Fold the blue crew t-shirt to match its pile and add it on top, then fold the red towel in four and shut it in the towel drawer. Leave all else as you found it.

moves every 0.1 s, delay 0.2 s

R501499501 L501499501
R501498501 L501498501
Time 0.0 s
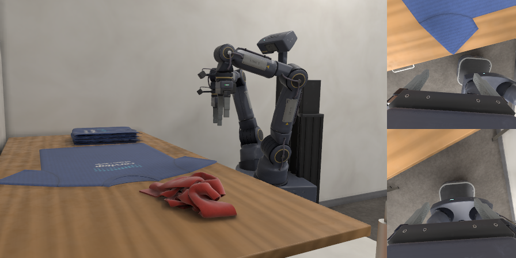C506 R527538646500600500489500599110e557481718 L527521566500600500489500599110e599483589

R501495501e500496500 L501495501e500496500
R501491501e500491500 L501491501e500491500
R501487501e500486500 L501486501e500486500
R501483501e500482500 L501482501e500482500
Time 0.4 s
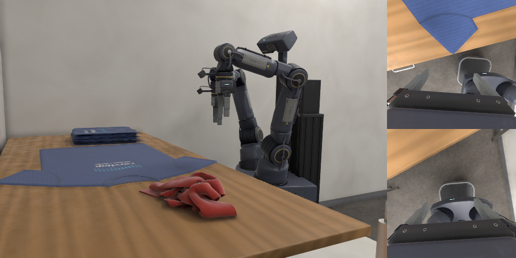C506 R527536646500600500489500599110e557479718 L527520566500600500489500599110e599481589

R501479501e500479500 L501478501e500479500
R501474501e500477500 L501474501e500478500
R501472501e500478500 L501472501e499478500
R501473501e500478500 L501472501e499478500
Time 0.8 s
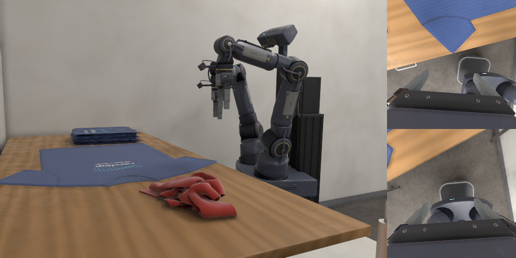C506 R527528646500600500489500599110e557471718 L527511566500600500489500599110e599473588

R501476501e500478500 L501475501e499478500
R500478501e500478500 L501478501e500478500
R500478501e500478500 L501478501e500478500
R501477500e500478500 L501477501e500478500
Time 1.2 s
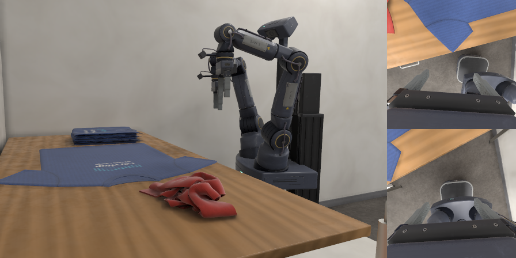C506 R527518646500600500489500599110e557462718 L527501566500600500489500599110e599464588

R501478500e500478500 L501478501e500478500
R501478501e500478500 L501478501e500478500
R501479501e500478500 L501478501e500478500
R501476501e500477500 L501476501e500478500
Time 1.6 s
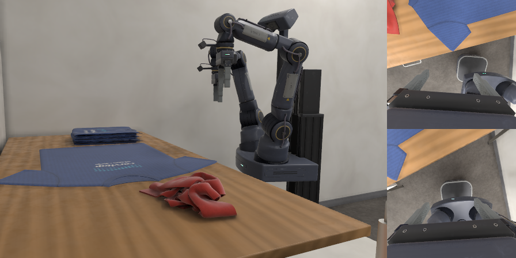C506 R527509646500600500489500599110e557453717 L527492566500600500489500599110e599455588

R501478501e500478500 L501478501e500478500
R501476501e500477501 L501476501e500477500
R501478501e500477501 L501478501e500478500
R501477501e500478500 L501477501e500478500
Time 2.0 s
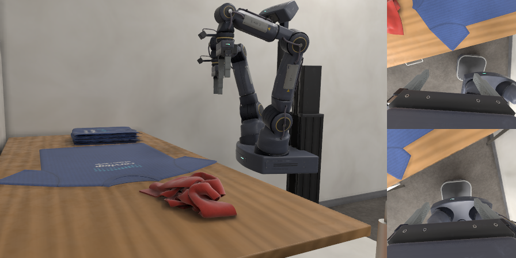C506 R527499646500600500489500599110e557444718 L527483566500600500489500599110e599446588

R501478501e501478500 L501478501e500478500
R501477501e500478500 L501477501e500478500
R501477501e500478501 L501476501e500478500
R501478501e500478501 L501477501e501478500
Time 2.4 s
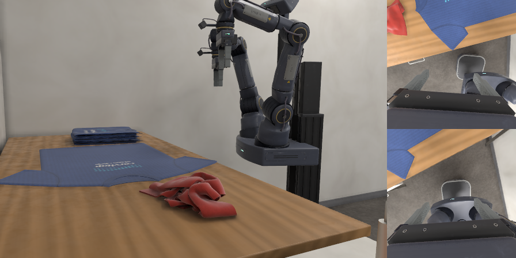C506 R527490645500600500489500599110e557435717 L527474566500600500489500599110e599437588

R501479501e500478500 L501478501e501478500
R501476501e500477500 L501476501e500477500
R501476501e500477500 L502476501e500477500
R501476501e501477500 L501476502e500477500
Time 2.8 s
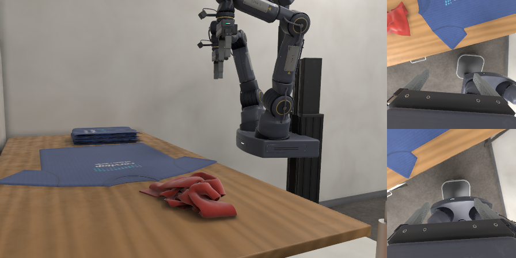C506 R527481645500600500489500599110e557426717 L527465566500600500489500599110e599428588

R501476502e501477500 L501476502e500477500
R501477501e500477501 L501477501e500477500
R501478501e500478501 L502477501e501478500
R501479501e500478500 L501478501e501478500
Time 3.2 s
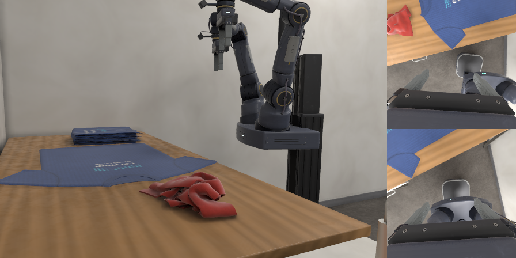C506 R527472646500600500489500599110e557416718 L527455566500600500489500599110e599418588

R502480501e500478501 L501480501e501478501
R502485501e500479501 L501485501e502479501
R501490502e500486501 L502490502e502486501
L501494502
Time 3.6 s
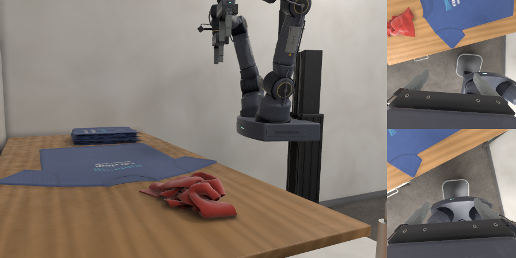C506 R527464645500600500489500599110e557407718 L527448566500600500489500599110e599409589

R501497501
hold
L501498501
hold
